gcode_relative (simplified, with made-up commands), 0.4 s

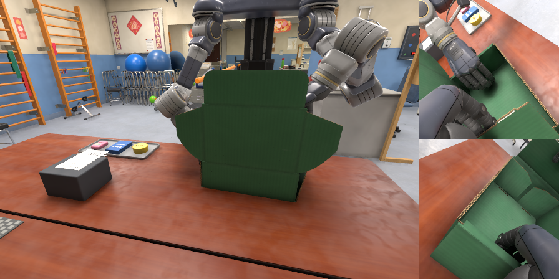R 475 -99 732, 0 2 -100, -1 100 2, 43, tips 15 18 124, 22 76 126, 4 76 125, -12 76 122, -28 78 110. L 486 120 862, 1 11 -99, 5 99 11, 0, tips 15 -39 124, 23 -52 125, 3 -52 125, -13 -53 122, -29 -56 111. Base. Camera 1011 24 1052, -90 -22 -38, -24 97 -2

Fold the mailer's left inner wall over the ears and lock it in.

T1 G91 G1 X0.0 Y0.0 Z0.0 A0.0 B0.0 C0.0 S43.1
T2 G91 G1 X0.0 Y0.0 Z0.0 A0.0 B0.0 C0.0 S5.9
T2 M100 (thumb) -2.0 22.8 6.9
T2 M100 (index) 1.7 -12.0 2.5
T2 M100 (middle) -1.0 -9.7 1.6
T2 M100 (ring) -1.1 -8.9 2.5
T2 M100 (little) 0.4 -6.1 0.4
